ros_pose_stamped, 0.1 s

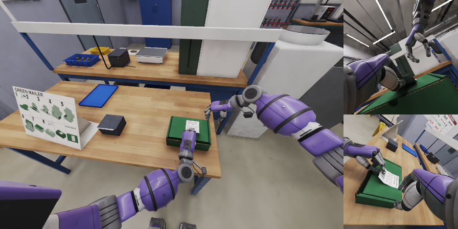R 516 -159 157, 2 2 -100, 33 94 3, 34, tips 15 23 124, 21 71 125, 4 72 125, -12 72 121. L 455 -57 111, 84 -14 -53, -54 -5 -84, 0, tips 17 -42 122, 17 -52 124, 6 -45 63, -10 -44 56. Base. Head 7 47. Camera 93 10 626, 67 9 -73, 13 -99 0
right_pose: {position: {x: 0.5164, y: -0.1592, z: 0.1566}, orientation: {x: 0.170, y: 0.985, z: 0.013, w: 0.010}}
right_gripper: {position: 0.0338}
right_thumb: {thumb_x: 0.0148, thumb_y: 0.0226, thumb_z: 0.1241}
right_index: {index_x: 0.0213, index_y: 0.0712, index_z: 0.1251}
right_middle: {middle_x: 0.0038, middle_y: 0.0716, middle_z: 0.1253}
right_ring: {ring_x: -0.0122, ring_y: 0.0723, ring_z: 0.1214}
left_pose: {position: {x: 0.4548, y: -0.0573, z: 0.1114}, orientation: {x: -0.609, y: 0.627, z: -0.393, w: 0.286}}
left_gripper: {position: 0.0000}
left_thumb: {thumb_x: 0.0174, thumb_y: -0.0417, thumb_z: 0.1224}
left_index: {index_x: 0.0171, index_y: -0.0516, index_z: 0.1236}
left_middle: {middle_x: 0.0065, middle_y: -0.0446, middle_z: 0.0631}
left_ring: {ring_x: -0.0099, ring_y: -0.0435, ring_z: 0.0555}
base: {forward: 0.0000, left: 0.0000, turn_left: 0.000}
head: {pan: 0.127, tilt: 0.823}

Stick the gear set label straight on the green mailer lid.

right_pose: {position: {x: 0.5298, y: -0.1393, z: 0.1525}, orientation: {x: 0.091, y: 0.996, z: -0.006, w: 0.003}}
right_thumb: {thumb_x: 0.0147, thumb_y: 0.0232, thumb_z: 0.1243}
right_index: {index_x: 0.0213, index_y: 0.0710, index_z: 0.1251}
right_middle: {middle_x: 0.0039, middle_y: 0.0720, middle_z: 0.1252}
left_pose: {position: {x: 0.4550, y: -0.0572, z: 0.1112}, orientation: {x: -0.609, y: 0.627, z: -0.393, w: 0.286}}
left_thumb: {thumb_x: 0.0215, thumb_y: -0.0567, thumb_z: 0.1162}
left_index: {index_x: 0.0192, index_y: -0.0376, index_z: 0.1168}
left_middle: {middle_x: 0.0064, middle_y: -0.0446, middle_z: 0.0630}
left_ring: {ring_x: -0.0099, ring_y: -0.0435, ring_z: 0.0554}
base: {forward: 0.0001, left: 0.0002, turn_left: 0.000}
head: {pan: 0.124, tilt: 0.823}
